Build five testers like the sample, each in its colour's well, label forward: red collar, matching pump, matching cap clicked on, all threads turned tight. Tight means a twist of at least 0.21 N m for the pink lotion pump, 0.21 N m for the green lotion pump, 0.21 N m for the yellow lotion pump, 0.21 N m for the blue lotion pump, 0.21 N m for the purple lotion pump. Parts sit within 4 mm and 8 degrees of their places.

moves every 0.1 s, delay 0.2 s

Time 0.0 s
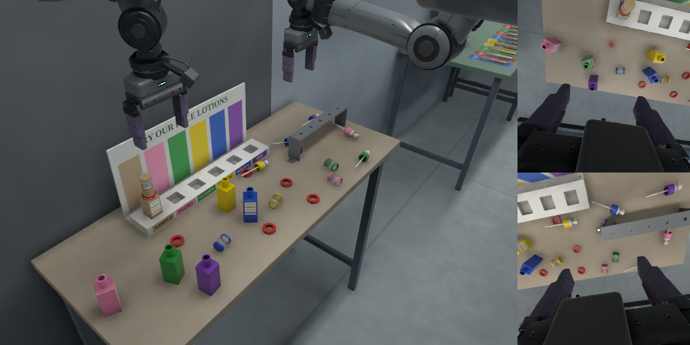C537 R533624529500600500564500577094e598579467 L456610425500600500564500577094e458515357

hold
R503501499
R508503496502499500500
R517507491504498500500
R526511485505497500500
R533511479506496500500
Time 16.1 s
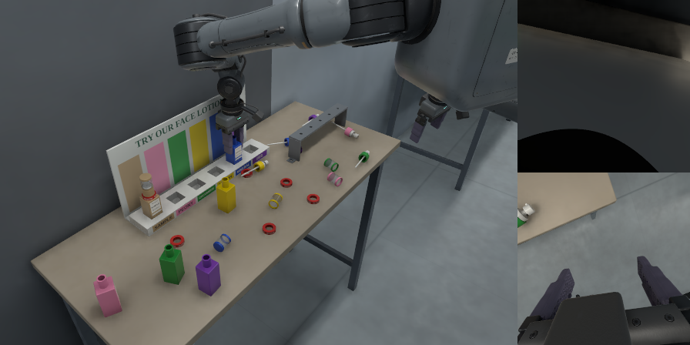C537 R633672527498598520578489561094e687625443 L484681517499600500563500577036e475575454

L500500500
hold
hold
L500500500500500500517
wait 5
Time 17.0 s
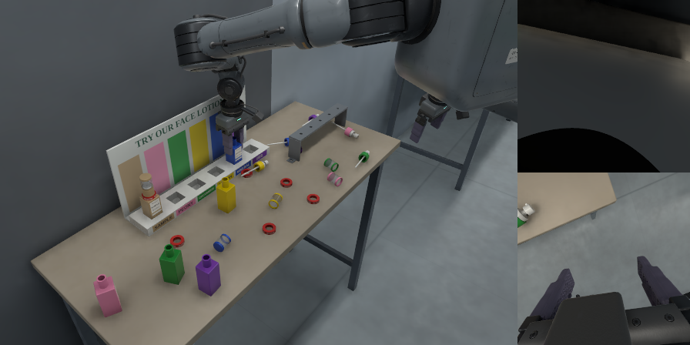C537 R633672527498598520578489561094e687625443 L484682517499600500563500577041e475575454

hold
hold
L500493500
L500483500500500500505
L500469500500499500500
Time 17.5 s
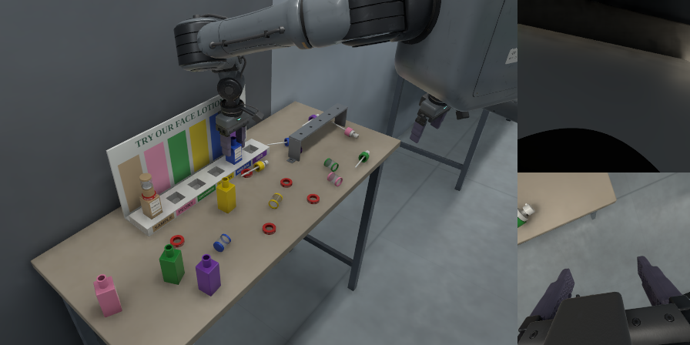C537 R633672527498598520578489561094e687625443 L484681517499600500563500577053e475575454

L498461496500498500500
L491467482500496500500e486482479
L484479465499493500500e484485465
L480490454499491500500e485490457
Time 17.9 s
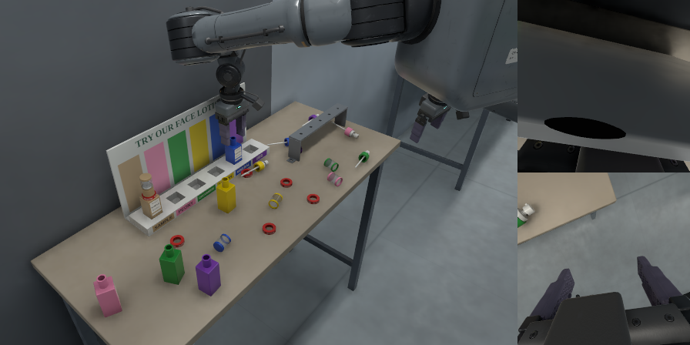C537 R633672527498598520578489561094e687625443 L484667516499600501562500579058e470568448

L478498452500489500500e487490453
L478501452500487499500
L478500452500487499500
L478500451500487500500
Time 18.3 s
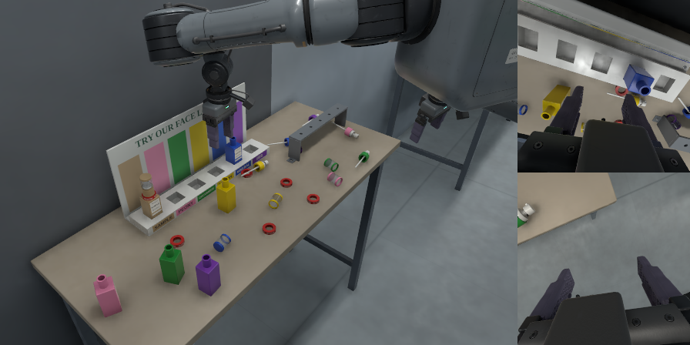C537 R633672527498598520578489561094e687625443 L475664496499600500549501587058e464563428

L478500451500487500500
L478500452500487500500
L477501452500487500500
L477500452500487499500
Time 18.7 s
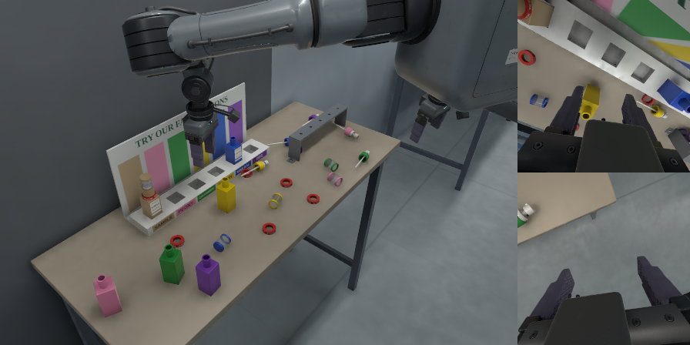C537 R633672527498598520578489561094e687625443 L465664475499600500531500595058e464559408

L478500451500487499500
L478500452500487500500
L478500452500487500500
L478500452500487500500
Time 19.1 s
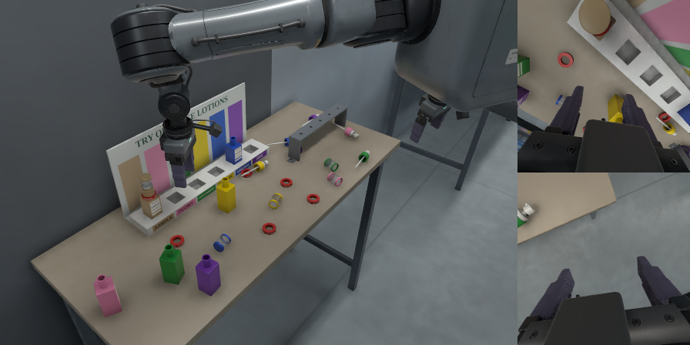C537 R633672527498598520578489561094e687625443 L455664453500600500511500599058e467552392

L477500451500487500500
L477500451500487500500
L478500452500487500500e510490480
L478500452500487500500e510493482
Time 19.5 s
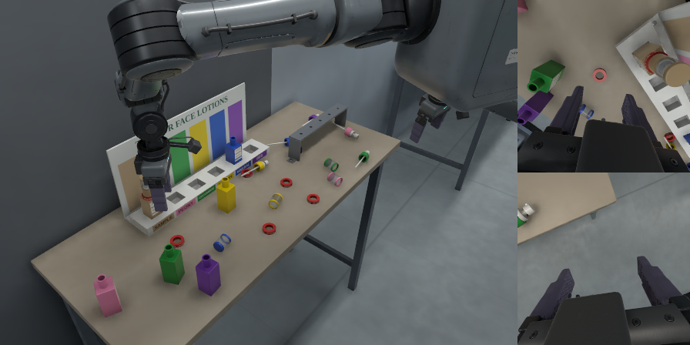C537 R633672527498598520578489561094e687625443 L445664432500600500491500600058e472545381

L478500452500487500500
L477500451500487500500
L477500452500488500500
L478500453500491500500
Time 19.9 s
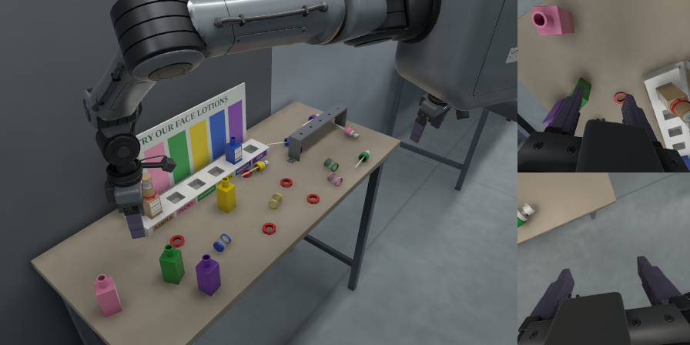C537 R633672527498598520578489561094e687624443 L435664410500600500471500596058e476542374

L480502455500493500500
L484508465
L489515478500498501500
L495516491
